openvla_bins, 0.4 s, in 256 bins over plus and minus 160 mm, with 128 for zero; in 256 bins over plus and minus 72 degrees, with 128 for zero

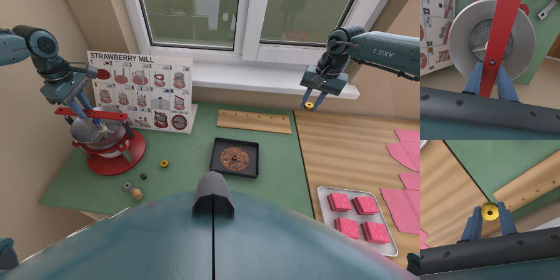R 336 -120 620, 1 61 79, -87 -39 31, 27. L -391 -90 573, -1 61 79, -12 79 -61, 25. Base. Head 1 53. Camera 623, 0 -61 -79

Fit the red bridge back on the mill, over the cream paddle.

128 128 128 128 128 128 48 128 130 131 128 128 128 35 128 128 128 128 128
